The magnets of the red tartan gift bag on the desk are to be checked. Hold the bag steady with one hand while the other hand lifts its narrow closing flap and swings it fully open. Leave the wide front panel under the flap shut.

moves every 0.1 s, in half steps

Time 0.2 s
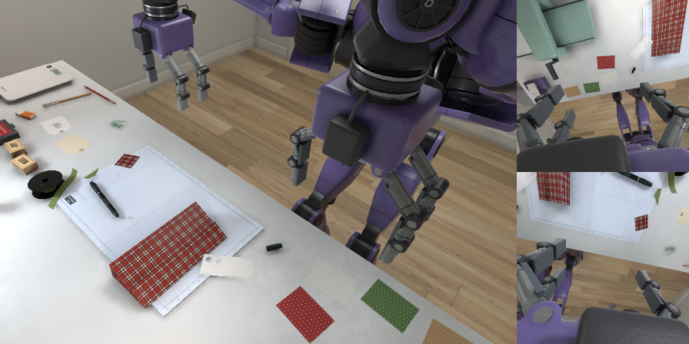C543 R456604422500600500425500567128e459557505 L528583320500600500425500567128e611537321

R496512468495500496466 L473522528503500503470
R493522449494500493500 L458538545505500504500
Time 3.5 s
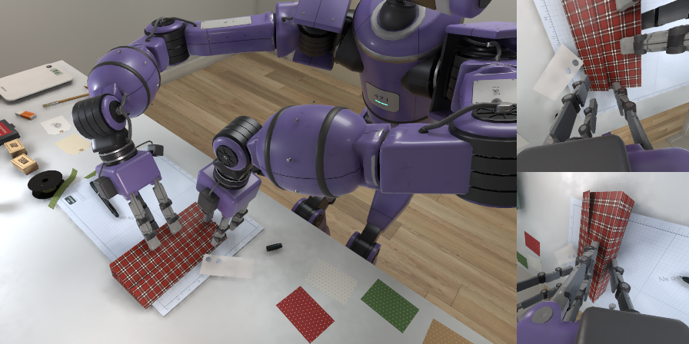C543 R454649362533590472431543558028e447593463 L484649369481597515426476562039e567563323

R500512500501500503497
R500512500501500503508
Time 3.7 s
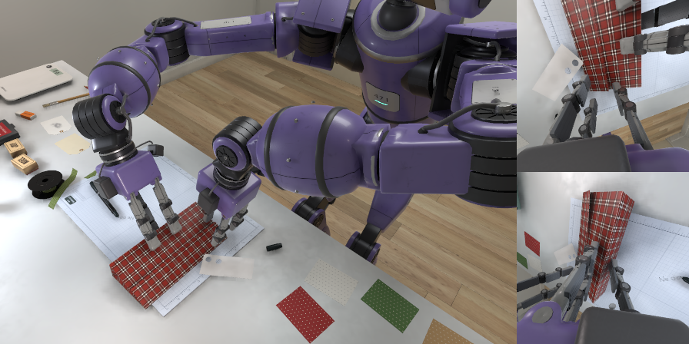C543 R454649362533590472431543558029e447593463 L484650369481597515426476562039e567563323

hold
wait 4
L501508498
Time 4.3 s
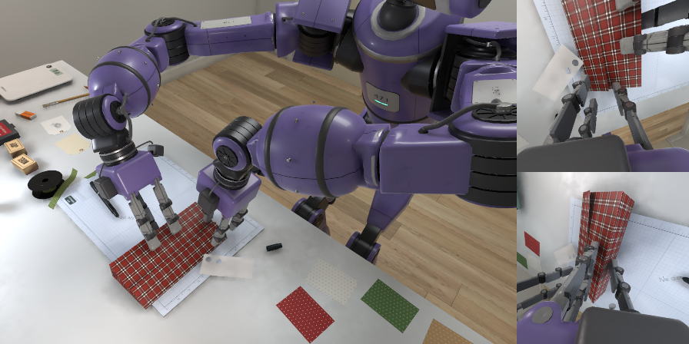C543 R454649362533590472431543558028e447593463 L484650369481597515426476562039e567563323

L502516494501500498500
L505514493
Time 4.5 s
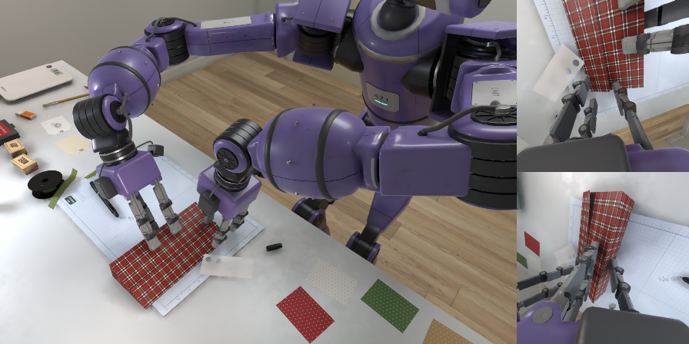C543 R454649362533590472431543558028e447593463 L484651368481597515425476562039e567564323

L504506495499500497500
L504502495491500490500e479484515
